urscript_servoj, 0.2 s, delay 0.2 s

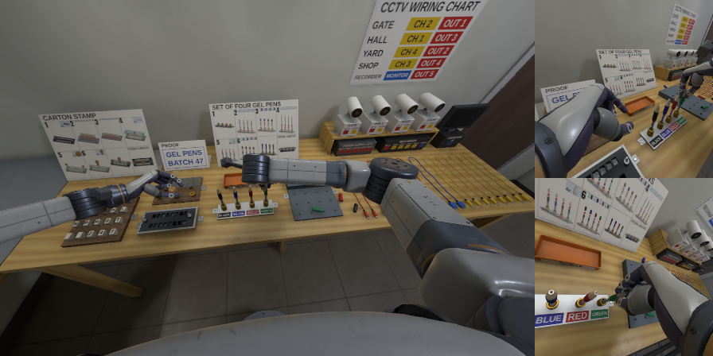R joints 68 21 -84 104 34 -103 104, 540 -53 138, 0 0 -100, 88 -47 0, 4, tips 15 35 124, 24 53 126, 6 54 125, -10 40 62, -21 39 56. L joints 94 71 -127 100 21 23 100, 533 249 175, 3 -73 -68, -92 24 -30, 10, tips 15 -29 124, 15 -64 125, 7 -44 74, -10 -40 66, -21 -39 60. Torso joints 726. Base. Head -7 49. Camera 128 -9 655, 66 -8 -75, -12 -99 0
servoj([1.1854, 0.3743, -1.4701, 1.8101, 0.5866, -1.7978, 1.8128]) # right
rq_move(246) # right
set_thumb([0.015, 0.035, 0.124]) # right
set_index([0.024, 0.053, 0.126]) # right
set_middle([0.006, 0.054, 0.125]) # right
set_ring([-0.010, 0.040, 0.062]) # right
set_little([-0.021, 0.039, 0.056]) # right
servoj([1.6349, 1.2415, -2.2155, 1.7416, 0.3659, 0.3972, 1.7386]) # left
rq_move(228) # left
set_thumb([0.015, -0.029, 0.124]) # left
set_index([0.015, -0.064, 0.125]) # left
set_middle([0.007, -0.044, 0.074]) # left
set_ring([-0.010, -0.040, 0.066]) # left
set_little([-0.021, -0.039, 0.060]) # left
set_torso([0.726])
set_base([0.000, 0.000, 0.0000])
set_head([-0.1196, 0.8491])

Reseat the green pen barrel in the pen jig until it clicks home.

servoj([1.1885, 0.3744, -1.4664, 1.8130, 0.5903, -1.8027, 1.8111]) # right
rq_move(255) # right
set_thumb([0.016, 0.041, 0.123]) # right
set_index([0.023, 0.049, 0.125]) # right
set_middle([0.006, 0.052, 0.124]) # right
set_ring([-0.010, 0.041, 0.060]) # right
set_little([-0.021, 0.040, 0.055]) # right
set_middle([0.006, -0.044, 0.073]) # left
set_base([0.000, 0.000, -0.0002])
